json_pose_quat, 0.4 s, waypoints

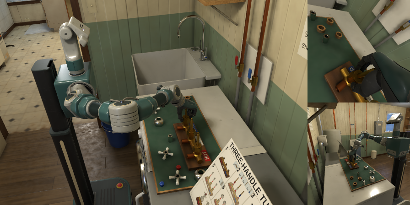R 545 -131 103, 0 0 -100, 88 48 0, 32, tips 16 23 124, 23 70 125, 6 70 125, -10 41 65, -21 39 58. Base. Camera 296 -1163 903, 8 83 -55, 99 -13 -6
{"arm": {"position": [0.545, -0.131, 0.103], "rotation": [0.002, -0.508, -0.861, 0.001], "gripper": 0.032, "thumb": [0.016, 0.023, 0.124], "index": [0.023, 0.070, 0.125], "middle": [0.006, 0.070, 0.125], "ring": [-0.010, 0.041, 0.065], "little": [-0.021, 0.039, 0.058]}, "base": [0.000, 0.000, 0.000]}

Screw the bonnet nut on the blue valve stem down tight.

{"arm": {"position": [0.545, -0.131, 0.102], "rotation": [0.002, -0.569, -0.822, 0.000], "gripper": 0.015, "thumb": [0.016, 0.045, 0.118], "index": [0.023, 0.062, 0.123], "middle": [0.005, 0.059, 0.122], "ring": [-0.010, 0.040, 0.061], "little": [-0.020, 0.040, 0.054]}}
